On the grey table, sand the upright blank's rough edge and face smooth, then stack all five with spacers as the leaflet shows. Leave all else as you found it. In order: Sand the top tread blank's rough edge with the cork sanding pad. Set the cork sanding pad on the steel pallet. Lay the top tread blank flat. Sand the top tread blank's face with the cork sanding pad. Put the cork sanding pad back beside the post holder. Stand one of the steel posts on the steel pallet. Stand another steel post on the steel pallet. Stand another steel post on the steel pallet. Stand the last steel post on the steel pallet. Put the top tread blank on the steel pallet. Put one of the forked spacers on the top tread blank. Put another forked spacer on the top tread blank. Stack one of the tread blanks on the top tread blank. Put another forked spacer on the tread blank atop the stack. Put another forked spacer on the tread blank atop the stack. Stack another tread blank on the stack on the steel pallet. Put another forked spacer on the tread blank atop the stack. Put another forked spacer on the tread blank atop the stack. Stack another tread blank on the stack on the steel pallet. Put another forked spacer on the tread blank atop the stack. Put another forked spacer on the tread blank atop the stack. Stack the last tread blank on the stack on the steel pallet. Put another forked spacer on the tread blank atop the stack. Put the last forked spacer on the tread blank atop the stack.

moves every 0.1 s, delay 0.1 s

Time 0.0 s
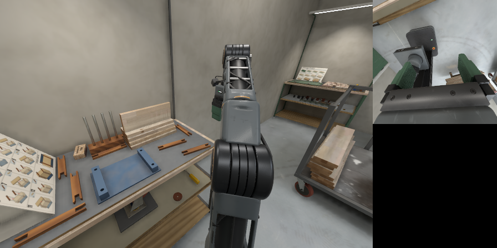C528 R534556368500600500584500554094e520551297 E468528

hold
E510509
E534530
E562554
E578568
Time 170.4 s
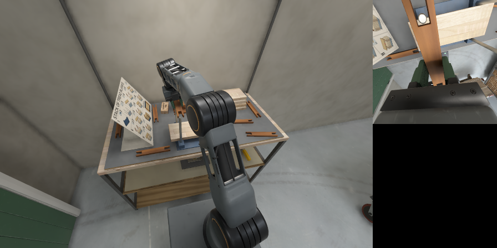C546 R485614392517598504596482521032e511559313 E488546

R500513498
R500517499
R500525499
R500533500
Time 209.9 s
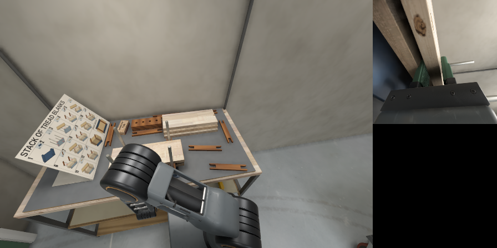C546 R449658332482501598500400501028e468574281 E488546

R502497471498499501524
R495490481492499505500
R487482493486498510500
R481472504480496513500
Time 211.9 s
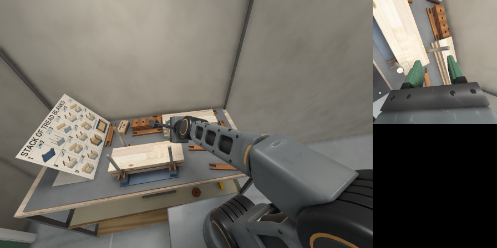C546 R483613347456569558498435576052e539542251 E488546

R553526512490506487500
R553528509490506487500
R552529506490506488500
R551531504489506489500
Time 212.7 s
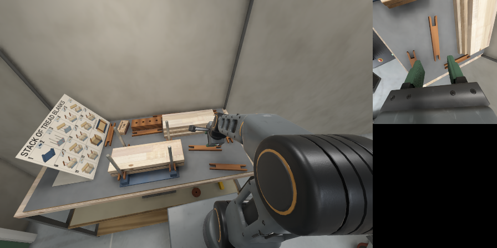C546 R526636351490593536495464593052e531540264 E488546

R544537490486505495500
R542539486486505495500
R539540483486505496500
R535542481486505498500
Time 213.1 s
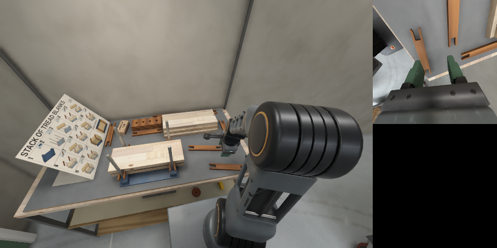C546 R545652346498599516500484599052e533541279 E488546

R529542480487504499500
R518536485491502500500
R508527491495501500500
R502516497
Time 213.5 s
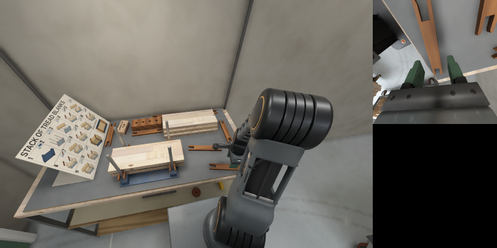C546 R556667339499600501504499600052e541546294 E488546

hold
R499501500
hold
hold
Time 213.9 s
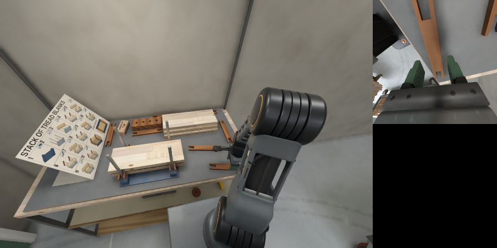C546 R556670339500600500504500600052e542547298 E488546

R499505500
R498511500
R497517500
R497520500
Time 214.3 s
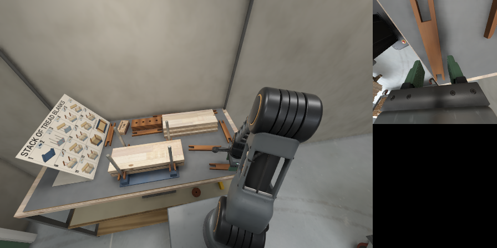C546 R555673339500600500504500600052e542548300 E488546

R499519500
R500515500
R500508500
hold
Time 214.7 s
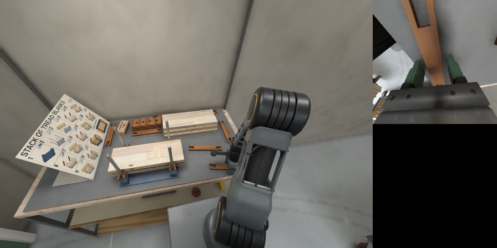C546 R555680339500600500504500600052e544552306 E488546

hold
R500499500500500500460
R500500500500500500460
R500500500500500500460
R500500500500500500460
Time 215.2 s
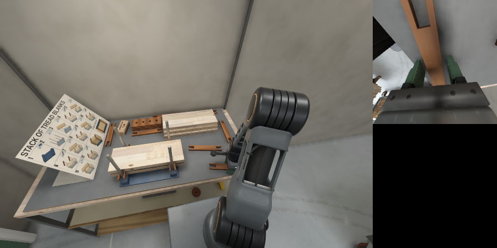C546 R555680339500600500504500600046e544553307 E488546

R500500500500500500460
hold
R500500500
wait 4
R500492500
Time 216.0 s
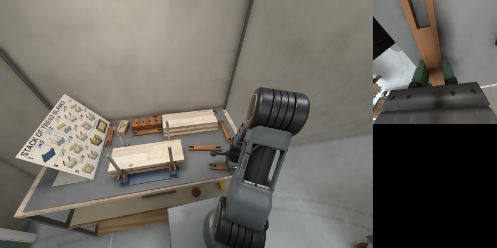C546 R555680339500600500504500600031e544553307 E488546

R498482501500501500500
R491470502500507499500
R482461504500513499500
R474456506501518499500
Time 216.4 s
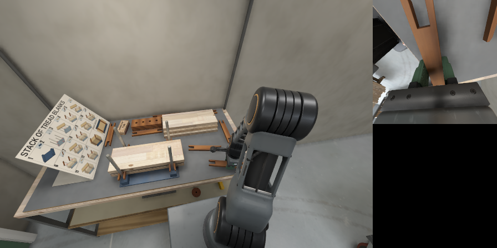C546 R552671339501600500511500599031e541549301 E488546

R469456507501522500500
R465456508500523500500
R464456508500523500500
R462457508501522500500
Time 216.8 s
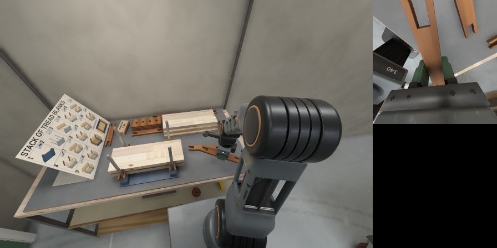C546 R539652342502600501541498591031e533542285 E488546

R461459508501522500500
R459461508501522500500
R457464507500521500500
R454466507500520500500
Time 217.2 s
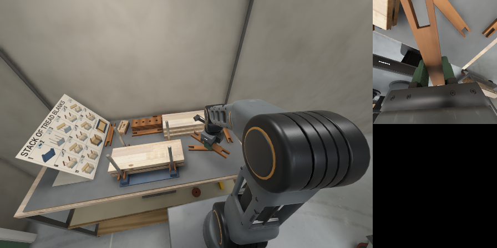C546 R522635345503600502568496573031e530540274 E488546

R452469506501520500500
R450471505501520499500
R449474504501520500500
R447477504501520500500
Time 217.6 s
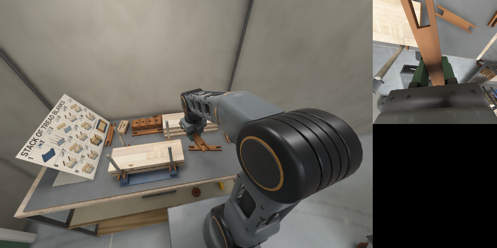C546 R502622347505600502586494551031e529540273 E488546

R447480503500520500500
R450484501500519500500
R456490501501517500500
R471499501501511500500
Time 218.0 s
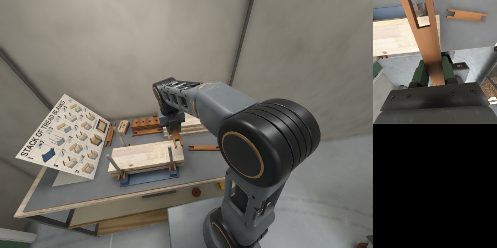C546 R481613348507600501597493524031e523541278 E488546

R487508501500505500500
R497508500
hold
hold
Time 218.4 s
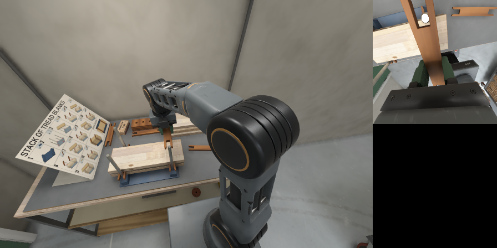C546 R476615348507600501598493517031e520542282 E488546

hold
hold
R501504500500500501500
R501508500
R501511500
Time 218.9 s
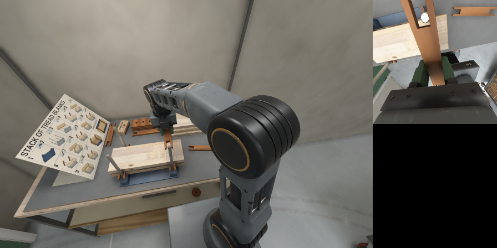C546 R476616348506600501598494517031e520542282 E488546

R501513500
R501517500500500501500
R501521500
R501531500
